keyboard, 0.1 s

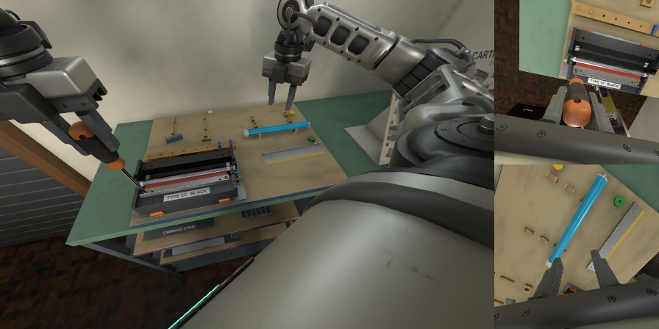R 99 271 456, 0 100 0, 84 0 -54, 45. L -251 195 200, 2 100 0, 98 -2 21, 33. Base. Head -38 51. Camera 419, 0 78 63, 100 0 0

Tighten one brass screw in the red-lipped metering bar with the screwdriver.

L> r2 q1 x33
